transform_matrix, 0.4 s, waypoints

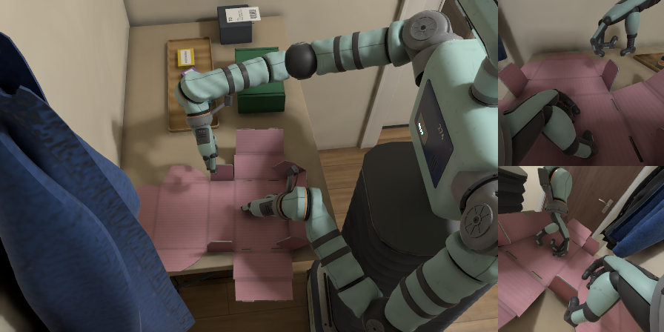R 542 -113 931, -20 0 -98, -1 100 0, 22, tips 13 15 91, 14 63 92, 6 37 63. L 430 -37 867, 2 -66 -75, -94 -26 21, 21, tips 14 -15 91, 14 -62 92, 6 -36 62. Base. Camera 457 596 1881, 0 -59 -80, -100 1 -1
right matrix: -0.979 -0.007 -0.205 0.542 -0.007 1.000 -0.002 -0.113 0.205 -0.001 -0.979 0.931; gripper: 0.022; thumb: 0.013 0.015 0.091; index: 0.014 0.063 0.092; middle: 0.006 0.037 0.063
left matrix: 0.333 -0.943 0.018 0.430 -0.702 -0.260 -0.663 -0.037 0.630 0.208 -0.748 0.867; gripper: 0.021; thumb: 0.014 -0.015 0.091; index: 0.014 -0.062 0.092; middle: 0.006 -0.036 0.062
base: 0.000 0.000 0.000

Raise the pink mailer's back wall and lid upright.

right matrix: -0.979 0.003 -0.205 0.539 0.003 1.000 -0.001 -0.109 0.205 -0.002 -0.979 0.909; middle: 0.006 0.037 0.062
left matrix: 0.349 -0.937 0.001 0.428 -0.702 -0.262 -0.662 -0.037 0.621 0.230 -0.749 0.858; gripper: 0.026; thumb: 0.014 -0.016 0.091; index: 0.009 -0.070 0.094
